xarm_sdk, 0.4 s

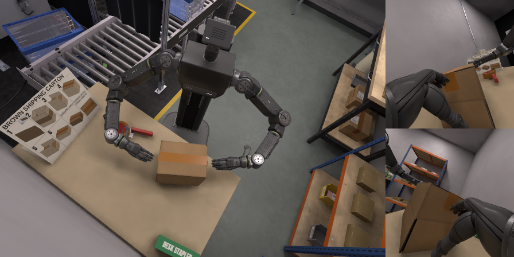R 504 -179 891, -6 73 -68, 42 63 65, 81, tips 13 -11 103, 18 90 104, 3 90 105, -11 90 102, -23 86 86. L 450 197 924, -6 -72 -69, -53 61 -59, 81, tips 12 10 103, 18 -89 104, 3 -89 105, -11 -90 103, -23 -85 87. Base. Camera 899 -39 1972, -50 5 -87, -21 96 18
right.set_servo_cartesian([504.2, -179.1, 891.4, 136.1, -20.1, 164.9])
right.set_gripper_position(850)
right.move_thumb(12.9, -10.8, 102.7)
right.move_index(18.2, 89.8, 104.0)
right.move_middle(3.5, 89.7, 104.9)
right.move_ring(-10.8, 90.5, 101.7)
right.move_little(-22.8, 86.0, 86.5)
left.set_servo_cartesian([449.5, 197.2, 923.6, -139.5, -24.7, -158.8])
left.set_gripper_position(850)
left.move_thumb(12.4, 10.4, 103.2)
left.move_index(17.8, -89.3, 104.0)
left.move_middle(3.3, -89.3, 105.2)
left.move_ring(-10.5, -89.8, 102.6)
left.move_little(-23.4, -85.3, 87.2)
base.move(0.0, 0.0, 0.0)

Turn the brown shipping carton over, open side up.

right.set_servo_cartesian([503.2, -154.9, 871.6, 136.0, -19.9, 171.8])
right.set_gripper_position(845)
right.move_thumb(12.7, -10.6, 102.8)
right.move_index(18.5, 89.2, 104.2)
right.move_little(-22.8, 85.6, 86.5)
left.set_servo_cartesian([454.1, 179.2, 872.0, -135.8, -20.1, -172.3])
left.move_thumb(12.5, 11.0, 102.7)
left.move_index(17.8, -89.5, 104.7)
left.move_middle(3.3, -88.9, 105.1)
left.move_little(-24.0, -87.3, 86.0)
base.move(-0.1, 0.1, 0.0)
